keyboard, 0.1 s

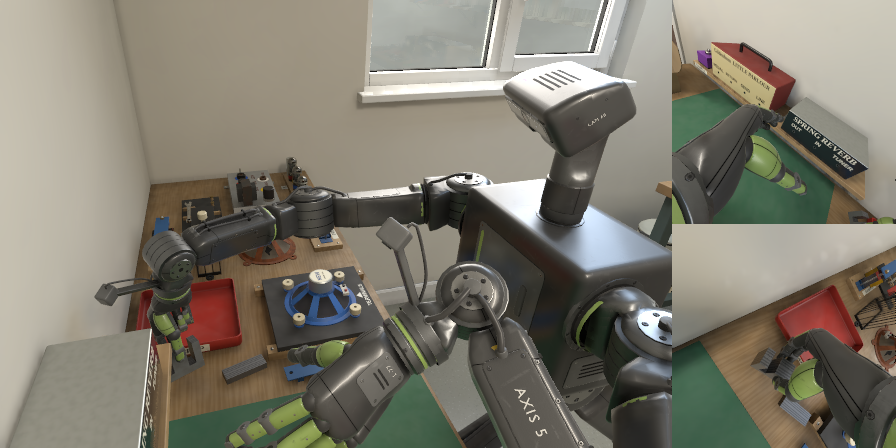R -286 621 608, 25 93 -29, -61 38 70, 23, tips 15 30 123, 23 68 125, 5 68 125, -10 41 57, -21 41 52. L -59 376 312, -77 56 31, 36 -1 93, 96, tips 15 12 123, 21 -106 124, 4 -106 125, -13 -107 122, -28 -104 102. Base. Camera 698, 1 49 87, 100 -2 0

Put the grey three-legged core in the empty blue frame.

R> r16 x15
